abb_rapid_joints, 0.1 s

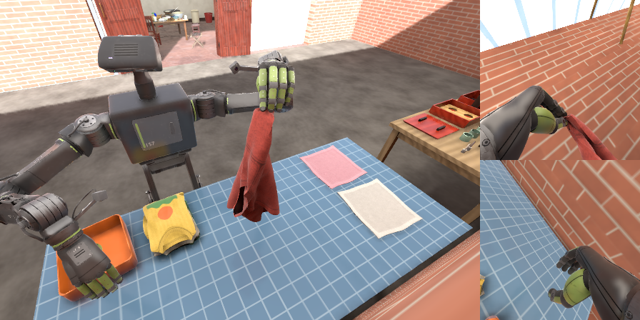R joints 74 54 -57 103 72 -76 21, 531 -229 1005, 0 1 -100, 91 41 0, 45, tips 15 17 124, 21 77 126, 4 77 125, -13 77 121, -28 79 109. L joints 98 63 -50 106 76 -42 25, 517 211 1374, 74 -44 -51, -44 26 -86, 0, tips 14 -38 126, 21 -52 126, 4 -53 126, -12 -47 122, -27 -49 109. Torso joints 382. Base. Camera 872 -21 1607, -66 32 -68, 43 90 0
T_ROB_R: MoveAbsJ [73.7,54.3,-57.0,103.4,72.1,-76.2,20.7], vmax, fine, tool0;
T_ROB_R: g_MoveTo 45.2;
T_ROB_R: Set_thumb [14.9,16.7,124.3];
T_ROB_R: Set_index [20.9,76.5,125.6];
T_ROB_R: Set_middle [4.0,77.2,125.1];
T_ROB_R: Set_ring [-12.7,77.2,121.5];
T_ROB_R: Set_little [-27.8,79.2,109.0];
T_ROB_L: MoveAbsJ [98.4,62.5,-50.0,106.4,75.9,-42.4,25.4], vmax, fine, tool0;
T_ROB_L: g_MoveTo 0.0;
T_ROB_L: Set_thumb [14.4,-38.1,125.8];
T_ROB_L: Set_index [20.7,-52.2,126.1];
T_ROB_L: Set_middle [4.2,-52.5,125.8];
T_ROB_L: Set_ring [-12.3,-47.4,121.9];
T_ROB_L: Set_little [-27.5,-49.2,108.9];
Set_torso [382.3];
Set_base [0.0,0.0,0.0];

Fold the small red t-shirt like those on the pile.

T_ROB_R: g_MoveTo 44.8;
T_ROB_R: Set_thumb [15.0,17.0,124.0];
T_ROB_R: Set_index [20.9,76.6,125.6];
T_ROB_R: Set_middle [4.0,77.4,125.1];
T_ROB_R: Set_ring [-12.7,77.2,121.4];
T_ROB_R: Set_little [-27.5,78.9,108.8];
T_ROB_L: g_MoveTo 0.4;
T_ROB_L: Set_thumb [19.1,-75.0,108.1];
T_ROB_L: Set_index [19.1,-30.9,117.0];
T_ROB_L: Set_middle [4.8,-42.6,120.9];
T_ROB_L: Set_ring [-12.3,-47.3,121.9];
T_ROB_L: Set_little [-27.5,-49.1,108.9];
